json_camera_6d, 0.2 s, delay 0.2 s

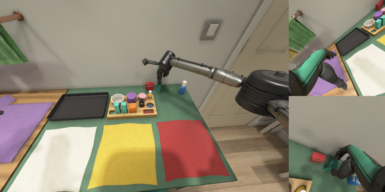R 98 -104 689, -1 69 72, 13 -72 68, 40, tips 15 19 125, 23 74 125, 6 75 125, -10 40 66, -21 39 60. L -456 91 287, -2 72 69, 9 69 -72, 96, tips 15 12 123, 21 -106 124, 4 -106 125, -13 -107 122, -28 -104 102. Base. Head -5 36. Camera 1281, 1 -71 -70
{"right": {"position": [0.098, -0.104, 0.689], "rotation": [-0.991, -0.105, 0.085, 0.135, -0.716, 0.685], "gripper": 0.040, "thumb": [0.015, 0.019, 0.125], "index": [0.023, 0.074, 0.125], "middle": [0.006, 0.075, 0.125], "ring": [-0.010, 0.040, 0.066], "little": [-0.021, 0.039, 0.060]}, "left": {"position": [-0.456, 0.091, 0.287], "rotation": [0.996, -0.044, 0.076, 0.086, 0.693, -0.716], "gripper": 0.096, "thumb": [0.015, 0.012, 0.123], "index": [0.021, -0.106, 0.124], "middle": [0.004, -0.106, 0.125], "ring": [-0.013, -0.107, 0.122], "little": [-0.028, -0.104, 0.102]}, "base": [0.000, 0.000, 0.000], "head": [-0.087, 0.630]}

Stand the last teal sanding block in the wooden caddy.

{"right": {"position": [0.098, -0.094, 0.698], "rotation": [-0.991, -0.106, 0.085, 0.136, -0.718, 0.683], "gripper": 0.040, "thumb": [0.015, 0.019, 0.125], "index": [0.023, 0.074, 0.125], "middle": [0.006, 0.075, 0.125], "ring": [-0.010, 0.041, 0.065], "little": [-0.021, 0.039, 0.060]}, "left": {"position": [-0.457, 0.091, 0.287], "rotation": [0.996, -0.044, 0.076, 0.086, 0.693, -0.716], "gripper": 0.096, "thumb": [0.015, 0.012, 0.123], "index": [0.021, -0.106, 0.124], "middle": [0.004, -0.106, 0.125], "ring": [-0.013, -0.107, 0.122], "little": [-0.028, -0.104, 0.102]}, "base": [0.000, 0.000, 0.000], "head": [-0.087, 0.628]}
